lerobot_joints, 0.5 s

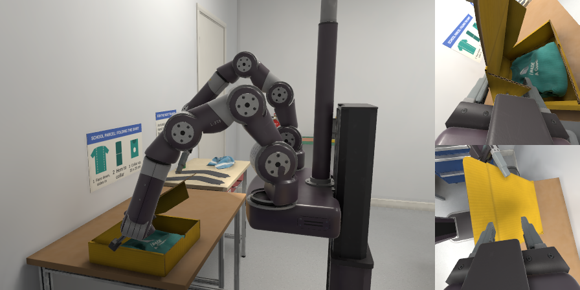R joints -3 10 27 100 -132 -40 55, 463 -62 302, 18 49 -85, 98 -3 19, 58. L joints 21 28 73 59 -91 -71 -39, 482 121 170, 42 -85 -31, -56 2 -83, 69. Torso joints 762. Base. Camera -46 1015 580, 29 -94 -16, -96 -29 0
{"right_j1.pos": -2.6, "right_j2.pos": 9.9, "right_j3.pos": 27.4, "right_j4.pos": 99.6, "right_j5.pos": -131.9, "right_j6.pos": -40.5, "right_j7.pos": 54.9, "right_grip.pos": 62, "left_j1.pos": 20.5, "left_j2.pos": 27.7, "left_j3.pos": 73.0, "left_j4.pos": 59.3, "left_j5.pos": -90.7, "left_j6.pos": -71.3, "left_j7.pos": -39.4, "left_grip.pos": 74, "t1.pos": 762.0, "forward.pos": 0.0, "left.pos": 0.0, "turn_left.pos": 0.0}

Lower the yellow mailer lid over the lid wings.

{"right_j1.pos": -10.1, "right_j2.pos": 9.3, "right_j3.pos": 27.3, "right_j4.pos": 100.8, "right_j5.pos": -129.5, "right_j6.pos": -36.4, "right_j7.pos": 59.2, "right_grip.pos": 62, "left_j1.pos": 20.6, "left_j2.pos": 27.9, "left_j3.pos": 73.0, "left_j4.pos": 59.2, "left_j5.pos": -90.7, "left_j6.pos": -71.5, "left_j7.pos": -39.4, "left_grip.pos": 70, "t1.pos": 761.9, "forward.pos": -0.2, "left.pos": 0.0, "turn_left.pos": 0.0}
